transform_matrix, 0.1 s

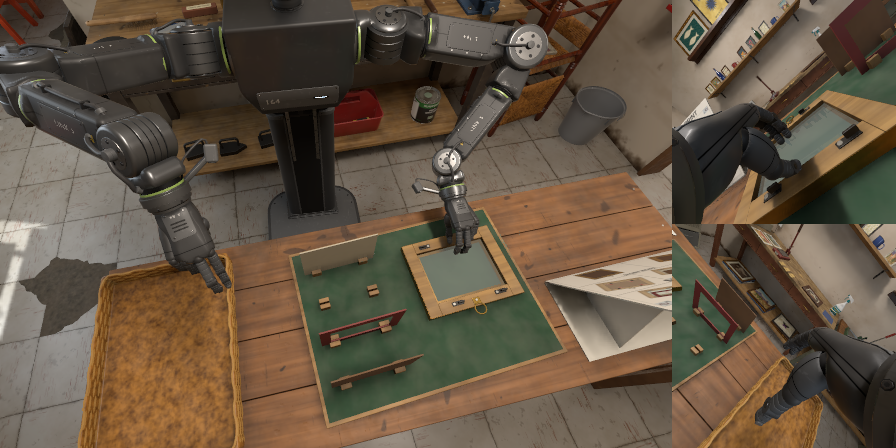R 553 -167 312, -1 0 -100, 95 30 -1, 81, tips 13 -11 103, 20 89 104, 5 90 105, -9 34 56, -18 33 50. L 475 338 58, 47 2 -88, -88 -10 -47, 31, tips 13 -18 105, 20 -61 105, 5 -61 105, -8 -34 56, -18 -33 50. Base. Camera 795 1 808, -49 6 -87, 14 99 -1
right matrix: -0.302 0.953 -0.005 0.553 0.953 0.302 0.000 -0.167 0.002 -0.005 -1.000 0.312; gripper: 0.081; thumb: 0.013 -0.011 0.103; index: 0.020 0.089 0.104; middle: 0.005 0.090 0.105; ring: -0.009 0.034 0.056; little: -0.018 0.033 0.050
left matrix: 0.098 -0.877 0.470 0.475 -0.995 -0.099 0.024 0.338 0.025 -0.470 -0.882 0.058; gripper: 0.031; thumb: 0.013 -0.018 0.105; index: 0.020 -0.061 0.105; middle: 0.005 -0.061 0.105; ring: -0.008 -0.034 0.056; little: -0.018 -0.033 0.050
base: 0.000 0.000 0.000

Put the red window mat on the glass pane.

right matrix: -0.302 0.953 -0.006 0.553 0.953 0.302 0.002 -0.167 0.003 -0.005 -1.000 0.312; thumb: 0.013 -0.010 0.103
left matrix: 0.099 -0.877 0.470 0.484 -0.995 -0.099 0.025 0.340 0.024 -0.470 -0.882 0.077; ring: -0.009 -0.034 0.056
